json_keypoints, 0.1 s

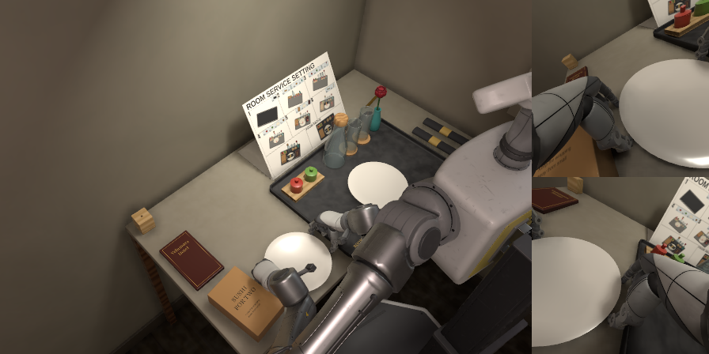R 352 173 16, -5 17 -98, 99 14 -2, 46, tips 12 8 134, 16 94 136, 7 47 80, -11 43 72. L 316 379 16, 1 -17 -99, -98 -19 2, 43, tips 12 -9 134, 16 -91 135, 7 -47 80, -11 -43 71. Base. Camera -196 722 1282, 53 -33 -78, -53 -85 0
{"right": {"points": [358.0, 152.5, 134.6, 319.5, 168.4, 17.3, 384.9, 177.4, 15.7], "thumb": [11.7, 8.3, 133.7], "index": [16.0, 94.0, 135.6], "middle": [6.8, 47.3, 80.0], "ring": [-11.0, 43.3, 71.6]}, "left": {"points": [315.0, 398.5, 134.5, 285.2, 372.4, 16.9, 347.4, 384.7, 15.5], "thumb": [11.8, -9.2, 133.7], "index": [15.8, -90.7, 135.3], "middle": [7.1, -47.0, 80.1], "ring": [-10.6, -43.0, 70.8]}, "base": [0.0, 0.0, 0.000]}

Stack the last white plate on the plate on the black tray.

{"right": {"points": [356.4, 160.8, 134.8, 317.7, 176.7, 17.6, 383.2, 185.8, 15.9], "thumb": [11.4, 8.2, 133.6], "index": [16.6, 94.0, 135.8], "middle": [6.1, 47.2, 80.2], "ring": [-11.0, 43.1, 72.0]}, "left": {"points": [317.4, 390.7, 133.5, 285.6, 363.8, 16.1, 351.3, 376.8, 14.4], "thumb": [11.7, -7.9, 134.1], "index": [16.8, -95.7, 135.3], "middle": [7.1, -47.1, 80.7], "ring": [-10.6, -42.9, 71.1]}, "base": [-0.2, 0.0, 0.000]}
